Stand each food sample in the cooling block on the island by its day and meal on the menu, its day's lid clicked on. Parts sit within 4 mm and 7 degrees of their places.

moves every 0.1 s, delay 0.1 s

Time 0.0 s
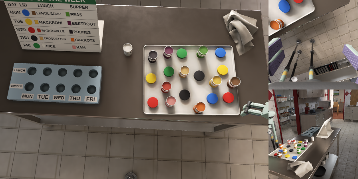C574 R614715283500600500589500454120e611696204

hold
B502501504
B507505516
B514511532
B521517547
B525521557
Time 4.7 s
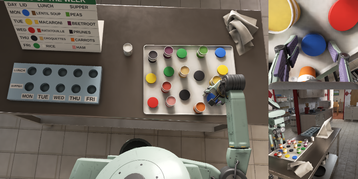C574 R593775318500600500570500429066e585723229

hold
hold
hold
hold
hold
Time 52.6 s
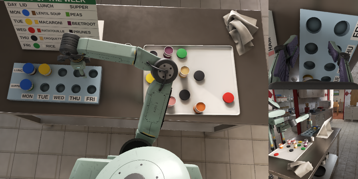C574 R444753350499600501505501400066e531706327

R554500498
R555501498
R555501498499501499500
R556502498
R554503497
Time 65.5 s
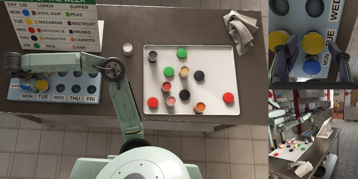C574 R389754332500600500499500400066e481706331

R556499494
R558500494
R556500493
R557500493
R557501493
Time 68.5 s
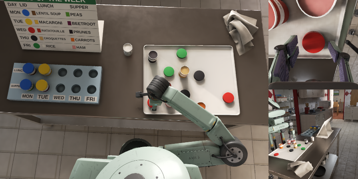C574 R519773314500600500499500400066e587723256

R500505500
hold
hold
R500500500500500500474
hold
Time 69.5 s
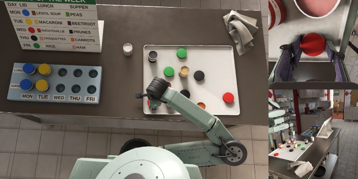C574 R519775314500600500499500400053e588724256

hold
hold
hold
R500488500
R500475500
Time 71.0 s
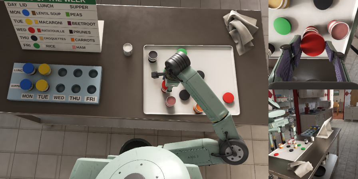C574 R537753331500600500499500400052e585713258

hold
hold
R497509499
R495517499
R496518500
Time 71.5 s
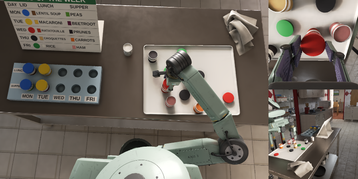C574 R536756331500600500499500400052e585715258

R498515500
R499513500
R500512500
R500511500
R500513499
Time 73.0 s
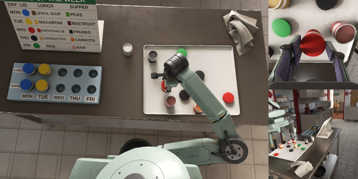C574 R536758331500600500499500400052e585716258

R488492502
R474485504
R460485506500499500500
R451490507
R446493507500499500500
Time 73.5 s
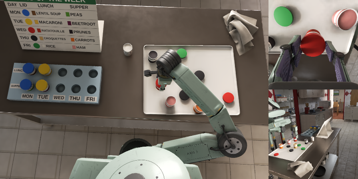C574 R523753333500600500500500400052e581709269

R444495508500499500500
R445497508500499501500e478494547
R445498508500499501500e476498548
R444498508e472502550
R445499508501499501500e468504549
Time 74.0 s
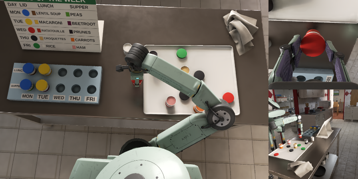C574 R491751338501600499502499400052e568704295

R445500508501498501500e464499543
R445500508e460501542
R444499508e457506542
R444500509500499501500
R445500508
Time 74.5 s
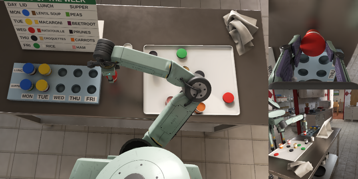C574 R464751343500600500504500400052e546705318

R445500508501499500500
R445499508501499500500e448498523
R446500509501499501500e449511524
R445500509501499501500e448513521
R446500508
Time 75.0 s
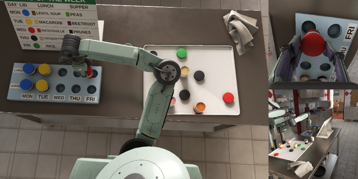C574 R435751348500600499506499400052e518706331

R446499508501499501500
R448500508500498501500
R458501507
R470500506
R485499503
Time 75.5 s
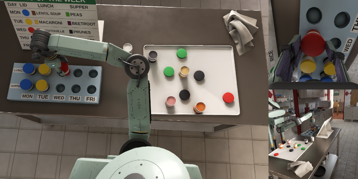C574 R407751352500600499508499400052e494707333

hold
hold
R501500501
hold
hold
R500500501
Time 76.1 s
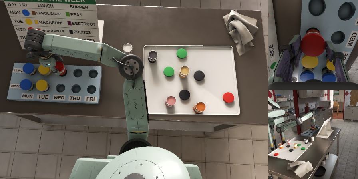C574 R406751352500600500508500400052e493707333

hold
hold
hold
R500506500
R499511500
R499513500
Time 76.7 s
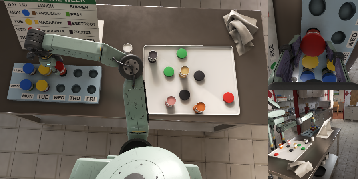C574 R406754353500600499508499400052e493708334

R499511500
R500511500
R500512500
R500511500
R500508500
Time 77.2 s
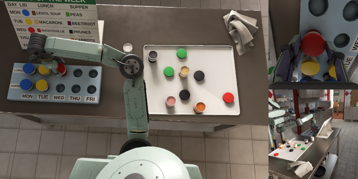C574 R406760353500600499508499400052e494711335

R500504500
hold
hold
R500502500500500500514
hold
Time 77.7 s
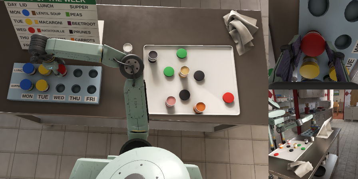C574 R406761352500600500508500400052e494711335

hold
hold
hold
hold
R502493500
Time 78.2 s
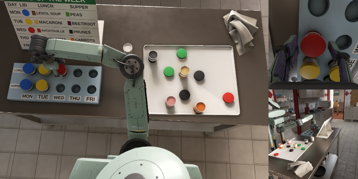C574 R406761352500600500508500400066e494712335

R505481500
R518478498
R537487495
R550496493
R554500493
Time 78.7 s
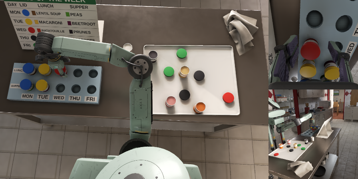C574 R423754350499600501508501400066e508708333

R554500492
R555500492
R554500492
R554501492
R554501492
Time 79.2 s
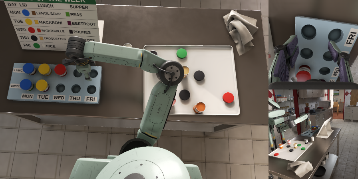C574 R448754346499600501508501400066e536709326

R555500493
R554500493
R555500492
R555500492
R554500493e539505463
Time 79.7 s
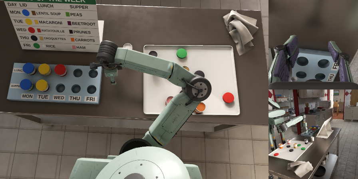C574 R477754341499600501508501400066e560714310

R555501493e538499456
R554500492e534500455
R554500492e530496450
R554501492e526499451
R555500492e522499450
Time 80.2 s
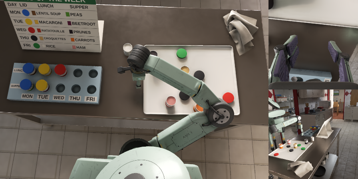C574 R506754336499600500508500400066e578714284

R555500493e518498450
R555500493e514500452
R555500493e509495452
R554500493e507498457
R554499492e506503462
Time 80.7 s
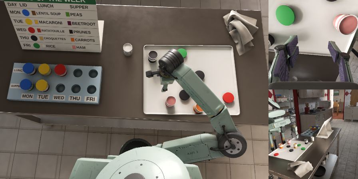C574 R538754331499600500508500400066e585713258

R552500492e502498463
R554500493e500497466
R555500493e501504472
R555501492e499501475
R554502493e496493477
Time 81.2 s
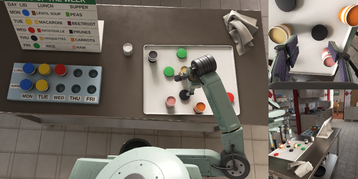C574 R564754327499600500508500400066e585714242

R554502493e497496482
R552503493
R554504493
R553506493
R553508493
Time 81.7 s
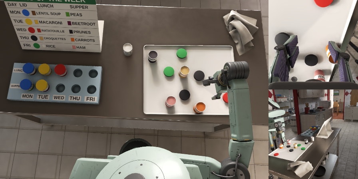C574 R593756323499600500508500400066e585716235

R551514493
R546521494
R534525496
R517527499
R505521501
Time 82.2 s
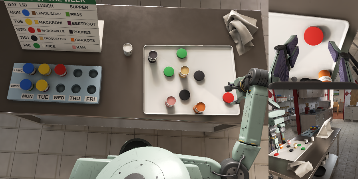C574 R614768319499600500508500400066e586723235

R500510501
R499502500
hold
hold
hold
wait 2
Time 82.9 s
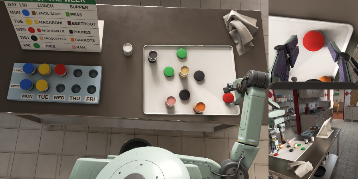C574 R613769319500600500508500400066e587725235

hold
R499506499
R499512499
R500514499
R500510500
R500506500
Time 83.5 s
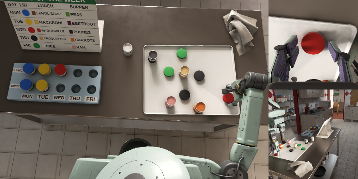C574 R613774319500600500508500400066e587727234

hold
hold
R500499500500500500474
hold
hold
hold
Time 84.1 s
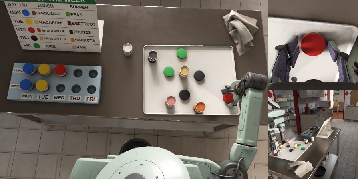C574 R613774319500600500508500400054e587727234

hold
hold
hold
hold
hold
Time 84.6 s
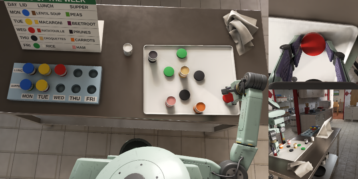C574 R613774319500600500508500400052e587727234

hold
R496487502
R492474504
R481466510
R470467517
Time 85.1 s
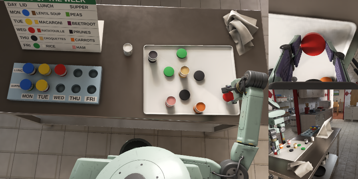C574 R609765321500600500508500400052e586722236

R462472522
R457479524
R455485525
R454489525
R454492525
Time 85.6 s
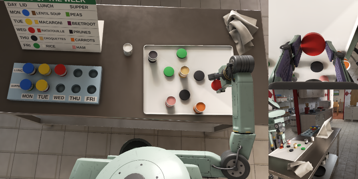C574 R589755333500600500508500400052e585715247

R454495525
R453497526
R454498526
R454498526
R454499526e490490532
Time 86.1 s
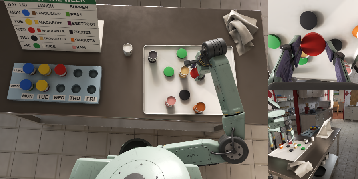C574 R565753347500600499508499400052e583710263

R453500525
R453500525
R453500526
R454500526
R454500526
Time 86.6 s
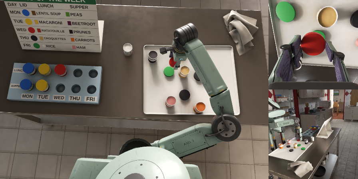C574 R540753361500600499508499400052e576706282

R456500524
R465500519
R476500514
R488499507
R496500502
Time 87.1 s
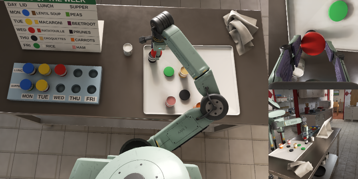C574 R522753372500600499508499400052e568705296

R500500500
hold
R500501500
R497508500
R495516500
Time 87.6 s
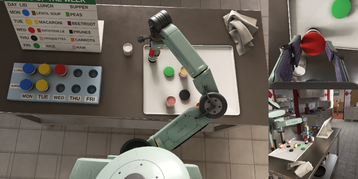C574 R521755372500600500508500400052e568706296

R496517500
R499514500
R500512499
R500512500
R500512500
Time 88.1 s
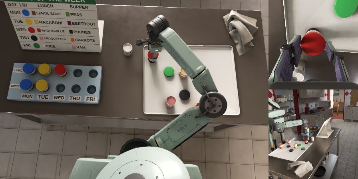C574 R520761372500600500508500400052e569709297

R500512500
R501513500
R500511500
R500505500
R500498500
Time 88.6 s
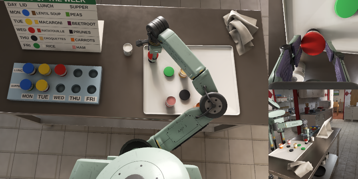C574 R520762372500600500508500400052e569709297

R500491500
R500485500
R500488500
hold
hold
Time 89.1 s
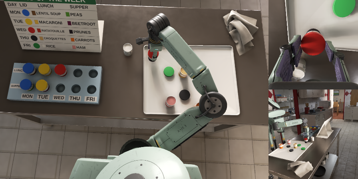C574 R520757372500600500508500400052e569707296

R489492495
R475485490
R460484485e491497511
R452488483e488501517
R447493481
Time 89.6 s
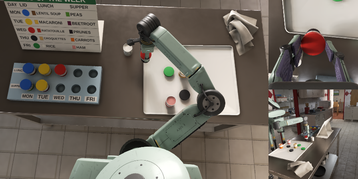C574 R502752366500600500508500400052e565705300

R447495480
R446496479e480503523
R447498480e478506525
R446499481e474499523
R446499480e470493521
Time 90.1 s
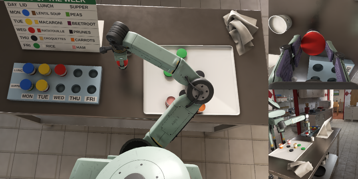C574 R476750357500600500508500400052e553704312

R447499479e468504526
R446500480e465506527
R446500481
R446499480
R448499480e457506521
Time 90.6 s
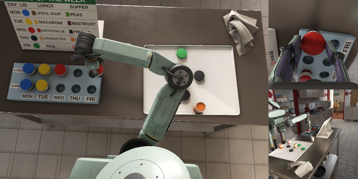C574 R445750345500600500508500400052e534703324

R447500480e454509520
R447501481e452502514
R447500480
R448499480
R450500481
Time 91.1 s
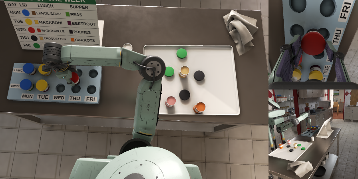C574 R419750336500600499508499400052e507704332

R460500486
R471499489
R485499494
hold
R500500501
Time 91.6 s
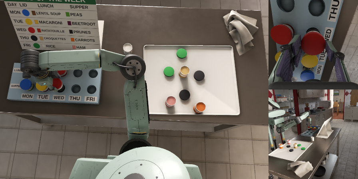C574 R405750331500600500508500400052e495703332

hold
hold
hold
R499505500
R497511500
R497514500
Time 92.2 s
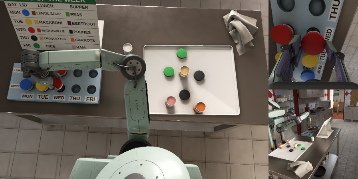C574 R405752332500600500508500400052e494704332

R499512500
R500511500
R501511500
R500511500
R500508500
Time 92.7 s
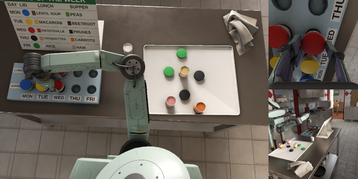C574 R405758332500600500508500400052e495707333

R500504500
hold
hold
R500502500500500500514
hold
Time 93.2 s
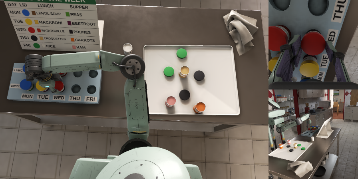C574 R404760332500600500508500400053e495707333

R500501500
hold
hold
hold
R506496501
R517489502
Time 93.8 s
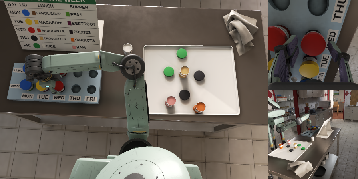C574 R405760332500600500508500400066e496707333

R531486504
R544488505
R552492506
R555494506
R554496506
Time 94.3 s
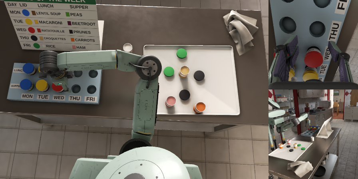C574 R425754334499600500508501400066e518705330

R554497506
R554498506
R553499506
R554500507
R555500507
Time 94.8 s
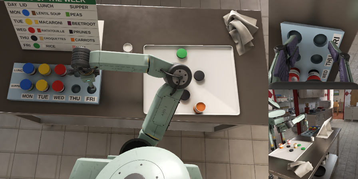C574 R457753337499600500508501400066e545709321

R553500506
R553500506
R554500507e538501464
R554500507e535498461
R554500506e531503463
